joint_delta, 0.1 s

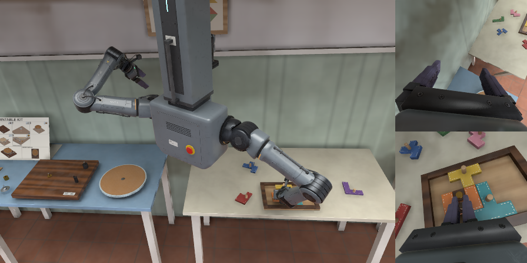R joints -8 72 -57 109 15 -13 -127, 339 -329 44, 64 29 -71, 42 -91 0, 13. L joints 77 137 -41 125 -72 44 -121, 241 522 600, 61 -19 -77, -60 -75 -29, 94. Torso joints 772. Base. Camera -918 -750 1333, 66 51 -55, 58 -81 -6

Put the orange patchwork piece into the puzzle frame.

R500499500498499501500510 B500500500
